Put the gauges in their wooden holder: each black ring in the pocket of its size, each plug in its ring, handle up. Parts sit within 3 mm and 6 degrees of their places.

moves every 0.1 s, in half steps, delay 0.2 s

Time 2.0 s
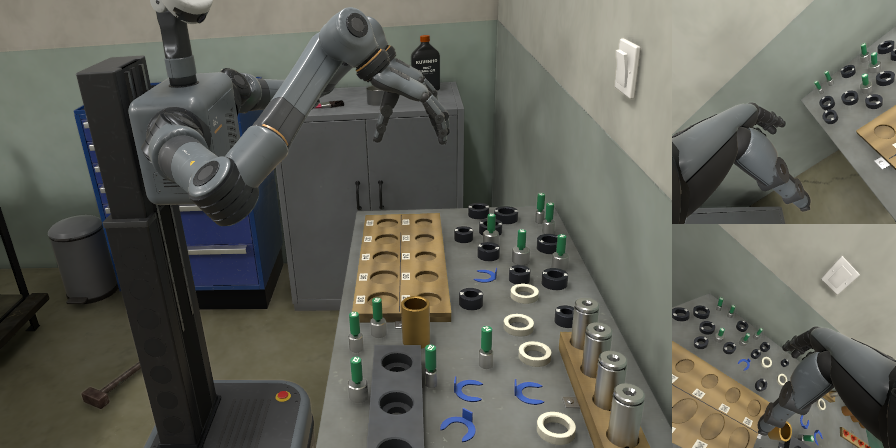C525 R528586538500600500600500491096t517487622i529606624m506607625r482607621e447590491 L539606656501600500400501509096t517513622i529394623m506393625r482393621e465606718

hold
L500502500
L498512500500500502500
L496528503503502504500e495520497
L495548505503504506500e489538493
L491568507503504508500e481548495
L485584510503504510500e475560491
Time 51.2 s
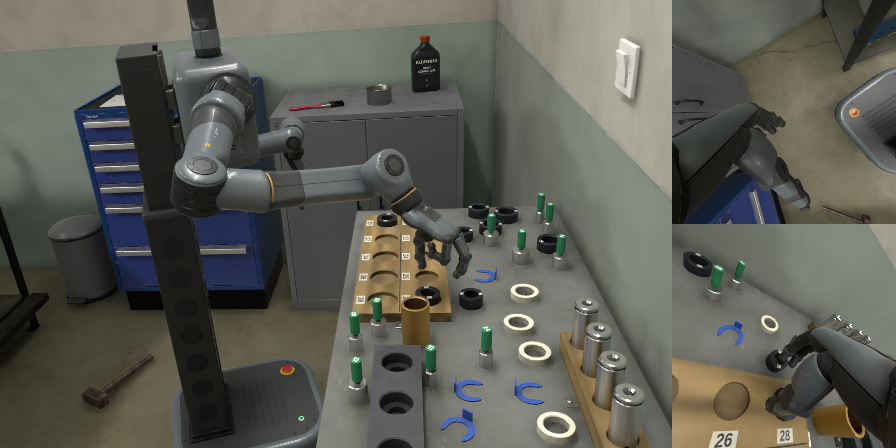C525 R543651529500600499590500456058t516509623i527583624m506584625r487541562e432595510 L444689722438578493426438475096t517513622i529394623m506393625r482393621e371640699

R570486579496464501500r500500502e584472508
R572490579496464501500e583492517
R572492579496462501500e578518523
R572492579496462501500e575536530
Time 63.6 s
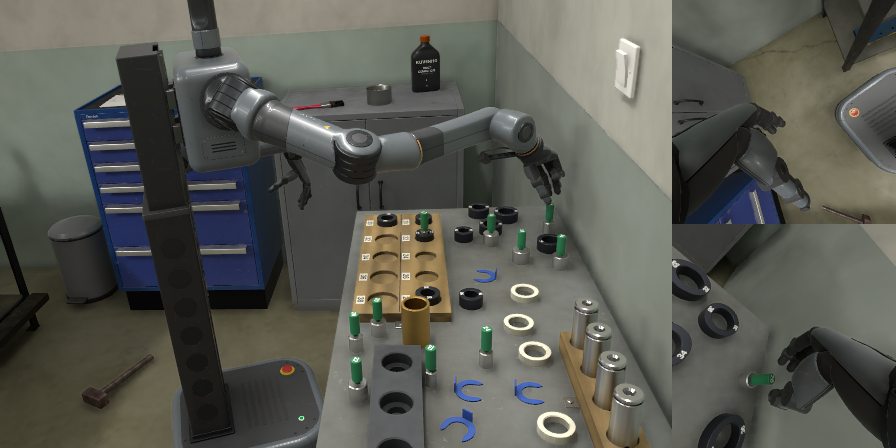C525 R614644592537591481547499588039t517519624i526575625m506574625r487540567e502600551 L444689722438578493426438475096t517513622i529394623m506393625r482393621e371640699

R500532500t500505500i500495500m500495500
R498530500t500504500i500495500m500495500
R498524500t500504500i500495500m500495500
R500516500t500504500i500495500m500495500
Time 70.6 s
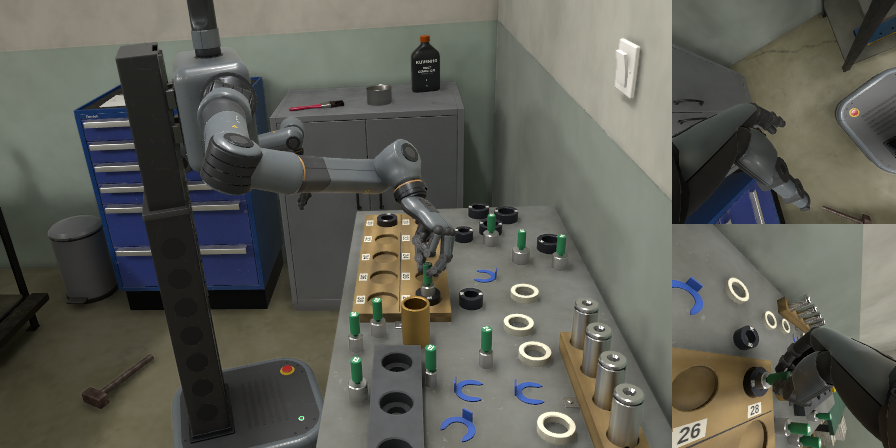C525 R534648519477591467573494432009t517533623i525559624m506558624r486543556e448585510 L444689723438578493426438475096t517513622i529394623m506393625r482393621e371640699

R498516500e500502500
Re500502500
R498514500502500502500
Rt505524491i499486495m500487494
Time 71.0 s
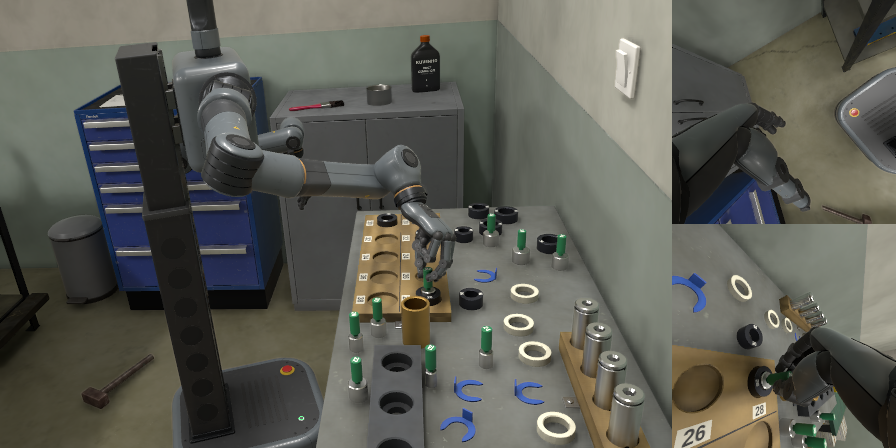C525 R534651519477591466573493432009t516533623i525559624m506558624r486543556e449586510 L444689723438578493425438475096t517513622i529394623m506393625r482393621e371640699

hold
R498512498t503512496i499493498m500493497
R498504498t499500500i500500499m500499500
R498500500t500499500i500501500m500501500
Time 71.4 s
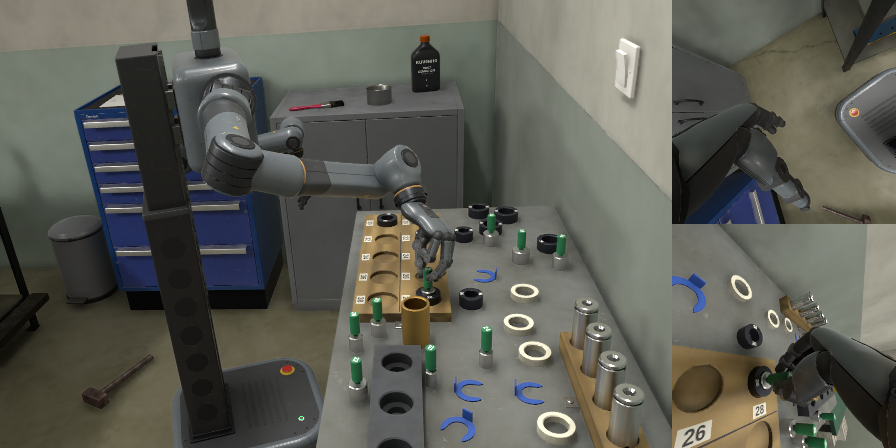C525 R534651519477592467573493432009t516533623i525559625m506558624r486543556e449586510 L444689723438578493425438475096t517513622i529394623m506393625r482393621e371641699

Rt500499500i500502500m500502500
R498494500t500499500i500502500m500502500
R498480500t500498500i500503500m500503500
R507468505502500500500t500492500i501509500m500510499r500499504
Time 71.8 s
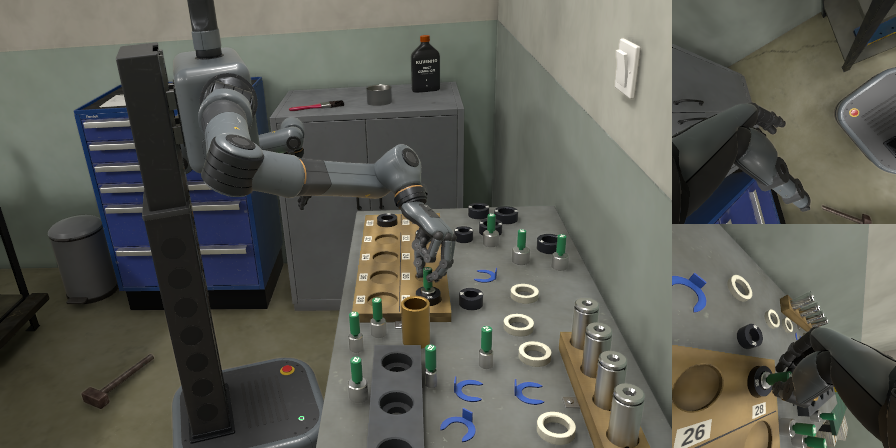C525 R534650519477592467573494432014t516531623i525561625m506561625r486543556e448586510 L444689722438578493426438475096t517513622i529394623m506393625r482393621e371641699

R520466513504500497500t500487500i501513500m500514499r500499505
R542470526507500495500t501483500i502516500m500517500r500499505
R562478542511500490500t501482500i502517500m500517500r500499505
R578484552512500488500t500482500i502517500m500517500r500499505
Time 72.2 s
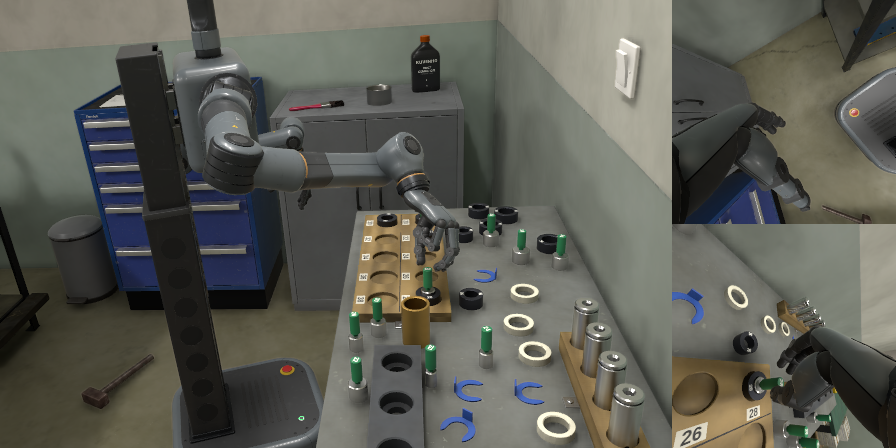C525 R537644521478593469573495432034t516521623i526572625m506572624r487542560e449585510 L444689722438578493426438475096t517513622i529394623m506393625r482393621e371641699

R582488555514500488500t500486500i501514500m500514500r500499504
R582490555514500488500t500492500
R581494557514498488500
R583494557514498488500
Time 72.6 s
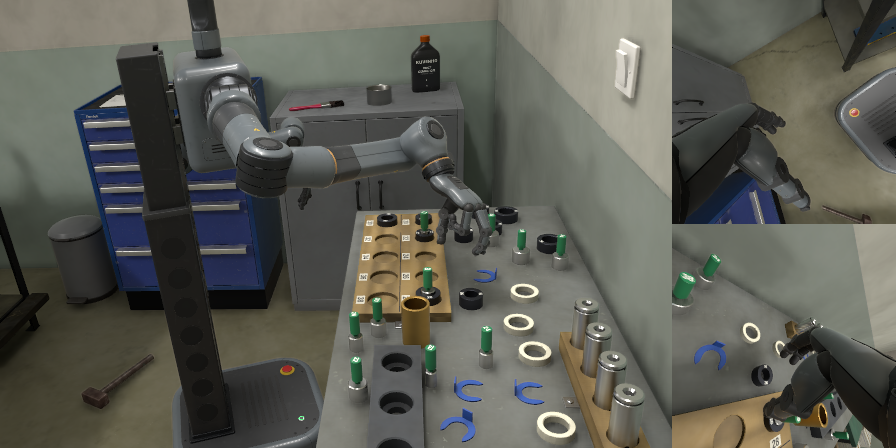C525 R554641533485597479573496431074t517501624i528592625m506592625r487540566e461589513 L445689722438578493426438475096t517513622i529394623m506393625r482393621e371641699

R583496557516500488500
R582496555516500486500e556528543
R582496555514498486500
R580498555514498486500
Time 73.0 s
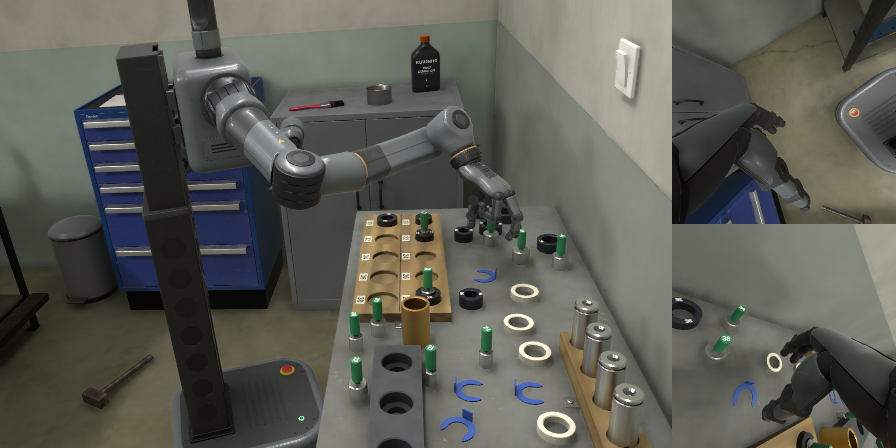C525 R572640546493599490573498431078t517499624i528594625m506594625r487540566e475599522 L444689722438578493426438475096t517513622i529394623m506393625r482393621e371641699

R580502555516500488500
R580510555516500488500
R580522553514500486500
R573536548512500486500
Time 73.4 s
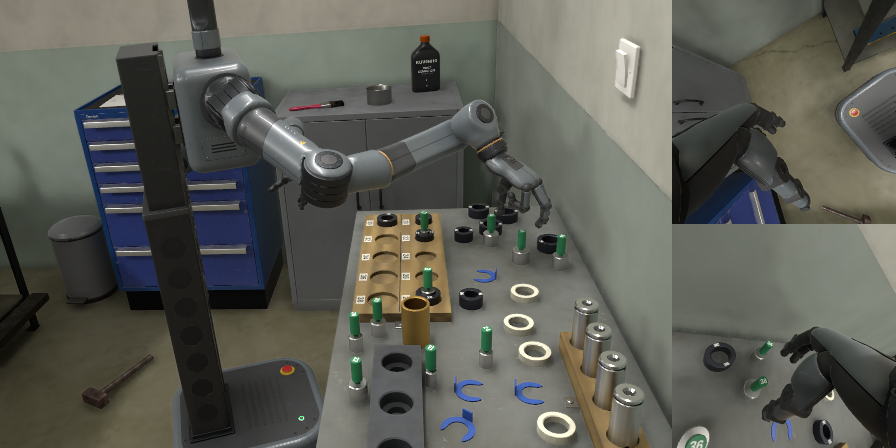C525 R590640558502600501573500432078t517499624i528594625m506594625r487540566e487604533 L444689722438578493426438475096t517513622i529394623m506393625r482393621e371641699

R565548545512500488500
R549554536511500490500
R533556522507500493500e513512533
R518548510
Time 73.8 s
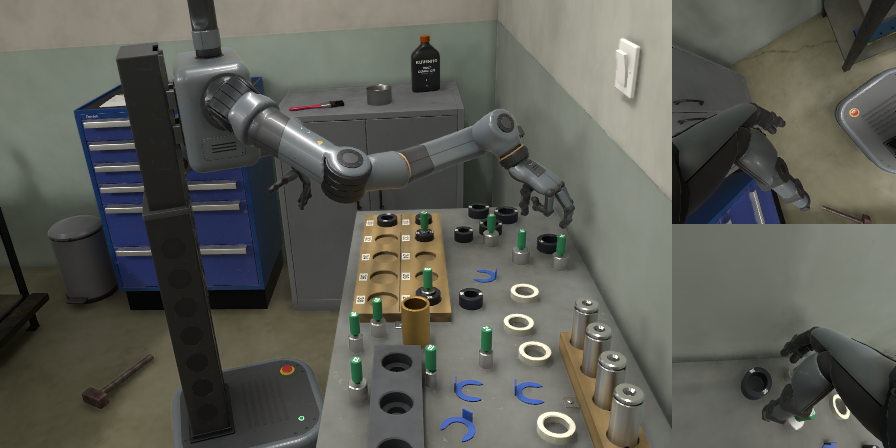C525 R605648570510599511573500432078t517499624i528594625m506594625r487540566e496608547 L444689722438578493426438475096t517513622i529394623m506393625r482393621e371641699

R506534501
R500518498
R498508498
hold
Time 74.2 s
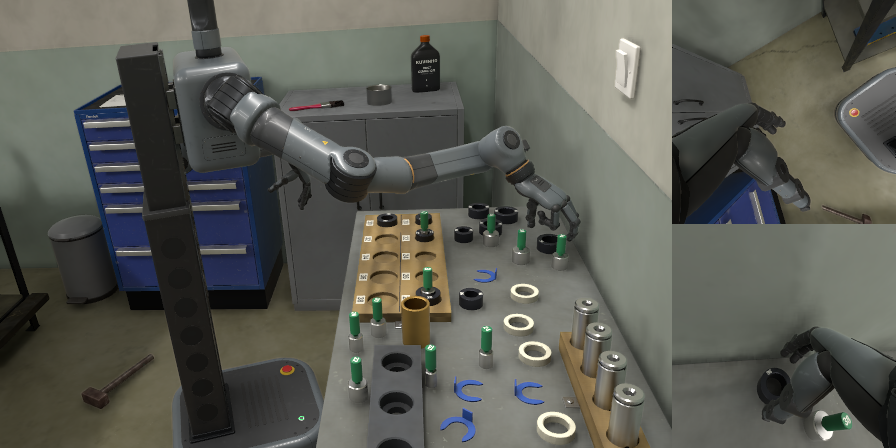C525 R609657572512598513573500432078t517499624i528594625m506594625r487540566e498610552 L444689722438578493426438475096t517513622i529394623m506393625r482393621e371640699

R500500500
hold
R500506500t500505500i500495500m500495500
R498516500
R498524500t500505500i500495500m500495500
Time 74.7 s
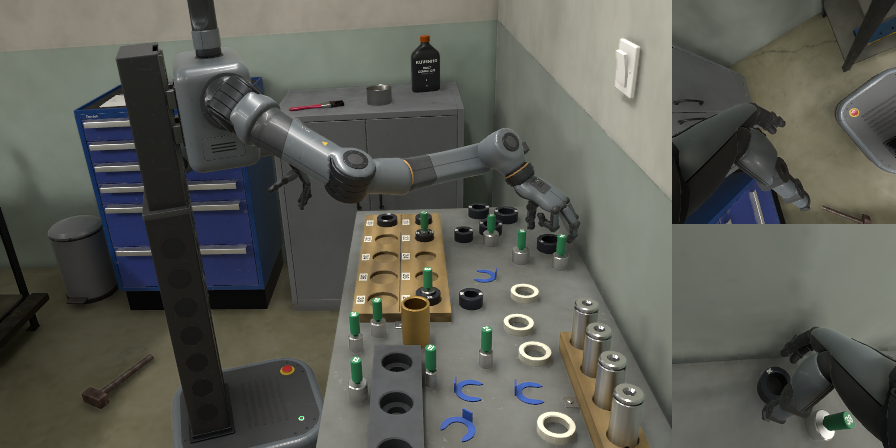C525 R609657572512598513573500432078t517499624i528594625m506594625r487540566e498611552 L444689722438578493426438475096t517513622i529394623m506393625r482393621e371640699

R500524500t500505500i500495500m500495500
R500520500t500505500i500495500m500495500
R500512500t500504500i500495500m500495500
R500508500t500504500i500495500m500495500
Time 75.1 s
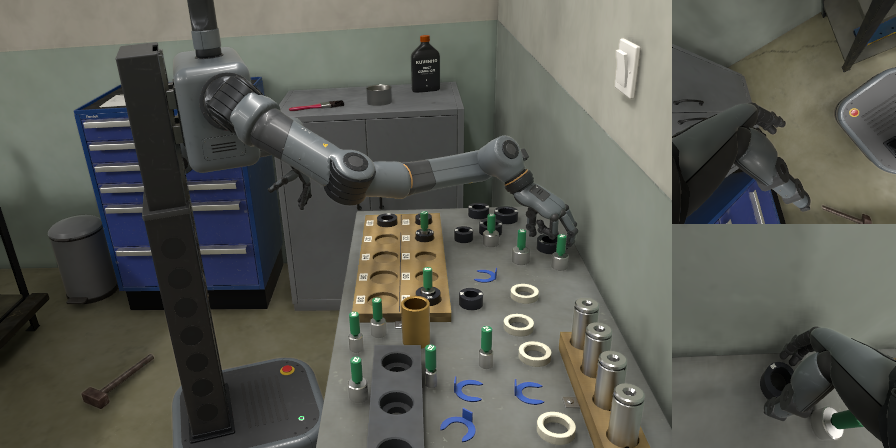C525 R609662572512598513573500432064t517506624i527587625m506587625r487540566e498612553 L445689722438578493426438475096t517513622i529394623m506393625r482393621e371640699

Rt500504500i500495500m500495500
Rt500504500i500495500m500495500
Rt500504500i500495500m500495500
Rt500503500i500499500m500499500
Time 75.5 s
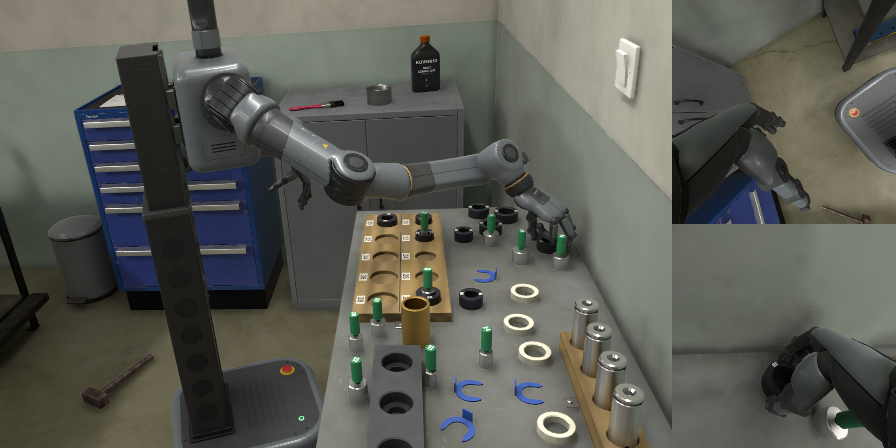C525 R609663572512598513573500432054t517511624i527581625m506581625r487540566e498613554 L444689722438578493426438475096t517513622i529394623m506393625r482393621e371640699

Rt500511499i500496499m500496499r500500498
Rt501520498i499492499m500492498r500500497
Rt501522497i499490499m500490498
Rt502522497i499488499m500488498r500500497
Rm500488497r500500497
R498490498
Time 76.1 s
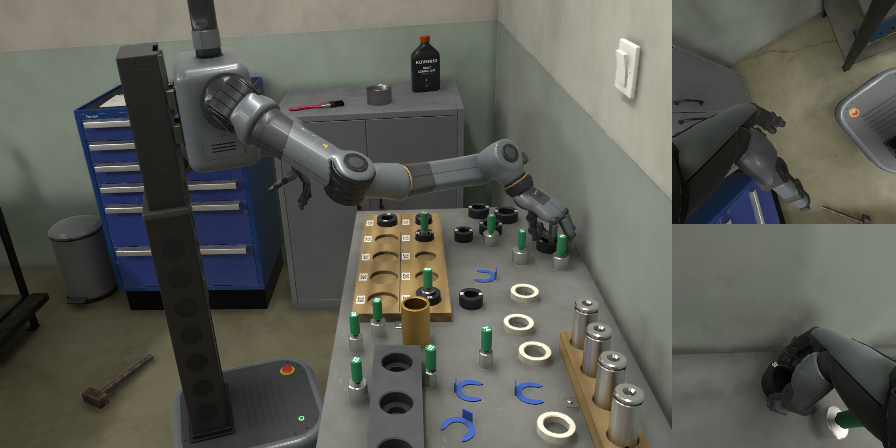C525 R609663572512598513573500432050t517513624i526579625m506580625r487540564e498613554 L444689722438578493426438475096t517513622i529394623m506393625r482393621e371640699

R498476500t502522496r500500497
R492452501500494500500
R478426505500486500500
R463408509502480500500r500501498e478474441
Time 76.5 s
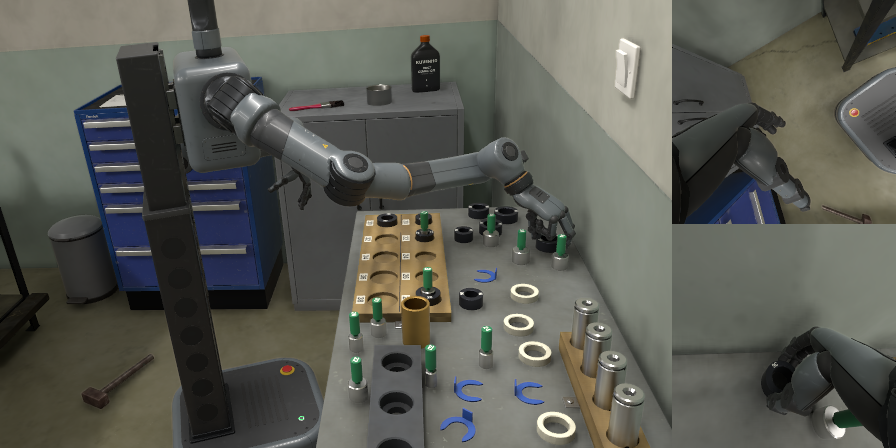C525 R609662572512598513573500432049t517513624i526578625m506579625r487540561e497612553 L445689722438578493426438475096t517513622i529394623m506393625r482393621e371640699

R451404513502474500500
R446408516500468500500
R442418516500464502500r500501499
R440424518500464502500
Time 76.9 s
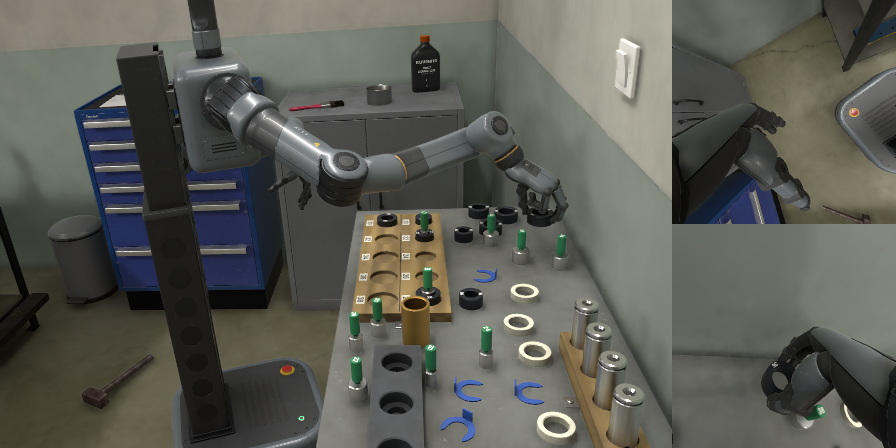C525 R602644574511598515582500443049t517513624i526578625m506579625r487541558e493608542 L445689722438578493426438475096t517513622i529394623m506393625r482393621e371641699

R442432518500464502500
R448442515500468500500
R455456512500474500500e475470467
R467472511500480502500e483478478
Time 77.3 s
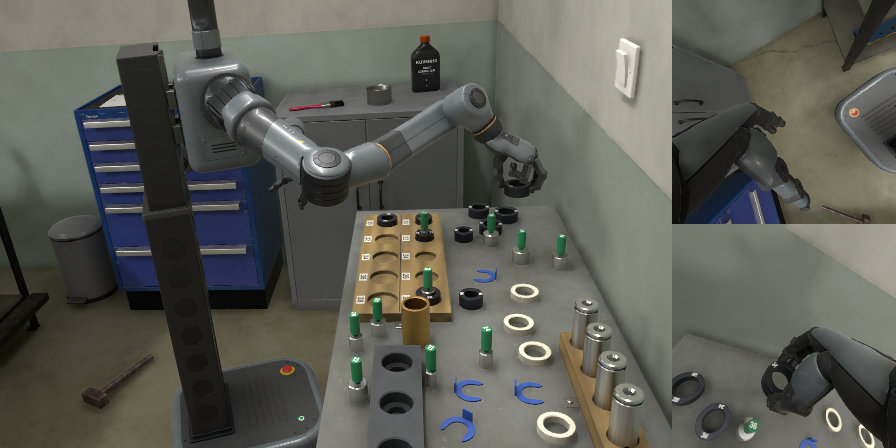C525 R589628578506598516594500466049t517513624i526578625m506579625r487542557e486602531 L445689722438578493426438475096t517513622i529394623m506393625r482393621e371641699

R481488507500488502500
R490498503502494502500
R496500501
hold
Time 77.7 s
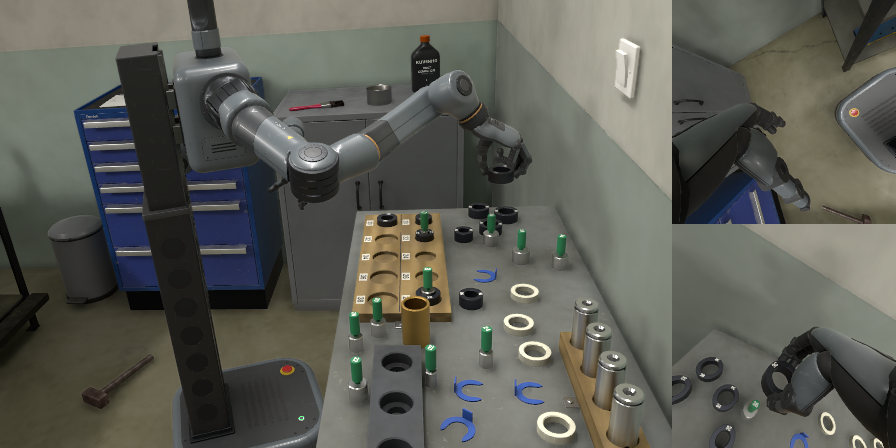C525 R582622580504598517598500481049t517513624i526578625m506579625r487542557e482598526 L444689722438578493426438475096t517513622i529394623m506393625r482393621e371640699

hold
B500500495
B500500483
B500500465
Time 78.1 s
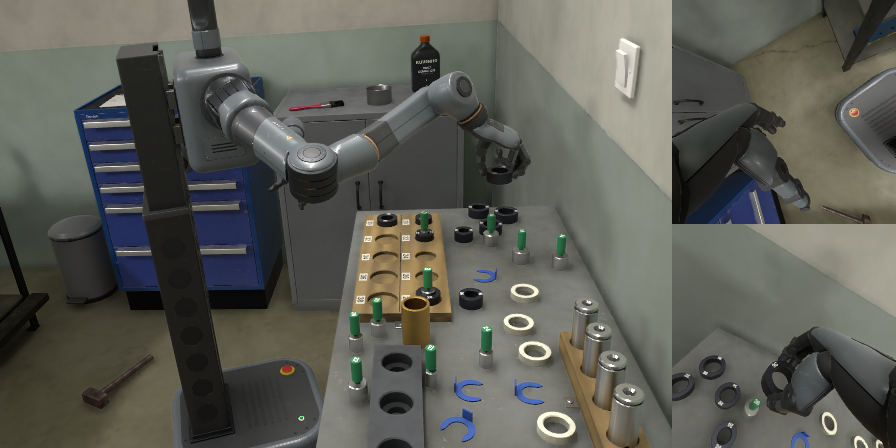C525 R581623580503598518598500482049t517513624i526578625m506579625r487542557e481598526 L445689722438578493426438475096t517513622i529394623m506393625r482393621e371640699

R499498494 B500500447
L502498498 B500500437
B500500434
R498496500 B500500435
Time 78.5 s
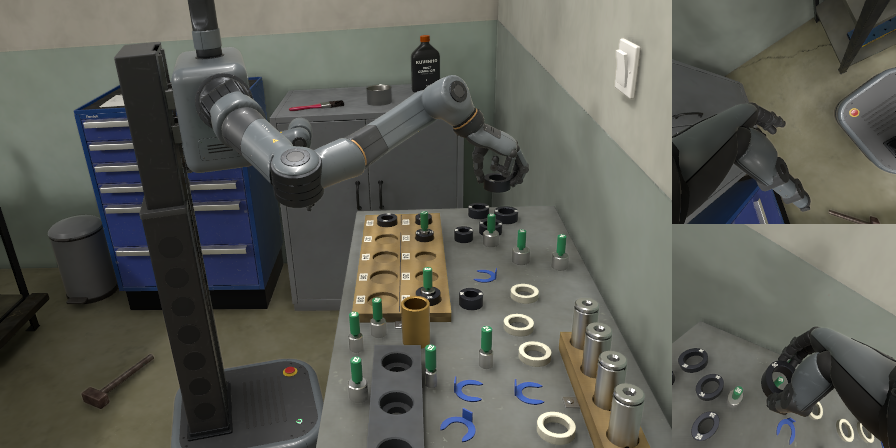C525 R576623564504598517596500473049t517513624i526578625m506579625r487542557e472598519 L453689719437578498424438482096t517513622i529394623m506393625r482393621e377640702

B500500443
B500500457
B500500474
R501498504498500500500 L498500502
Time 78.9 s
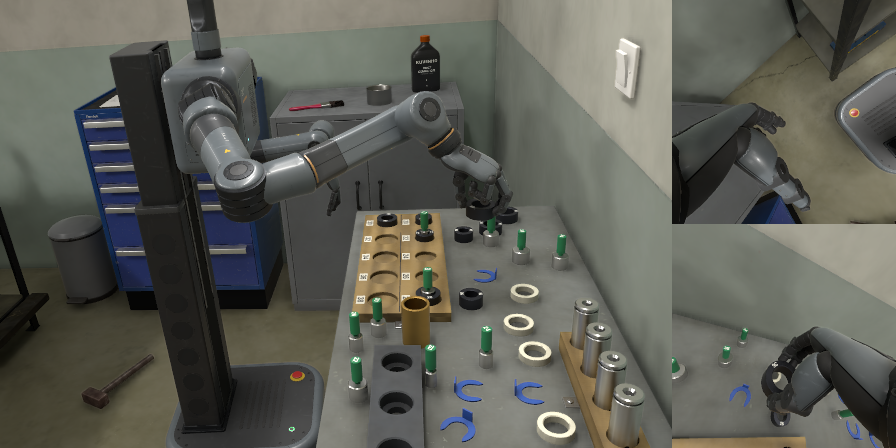C525 R560622532508598516589500455049t517513624i526578625m506579625r487542557e449598509 L469689708438578511422438497096t517513622i529394623m506393625r482393621e391641706

R503498506
hold
hold
R498498500 L498500500
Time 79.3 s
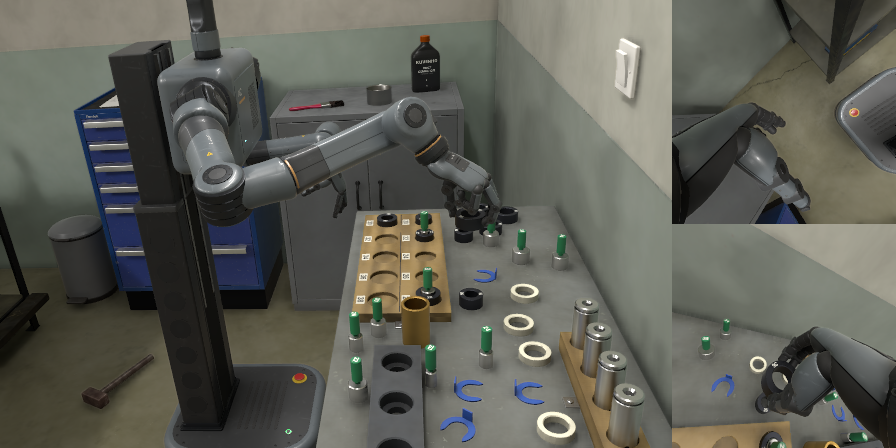C525 R555623526509598516587500451049t517513624i526578625m506579625r487542557e443598507 L472689705439578514422438500096t517513622i529394623m506393625r482393621e395641707

hold
hold
R487498506500496500500
R469500512500492500500
